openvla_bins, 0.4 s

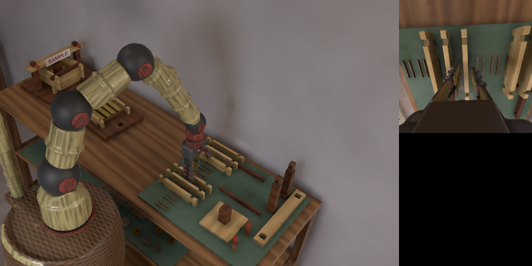R -30 168 1788, -5 75 66, 64 -48 60, 26. Base. Camera 2161, 5 -75 -66

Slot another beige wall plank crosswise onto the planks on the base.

128 128 128 128 128 128 13 128 128 128
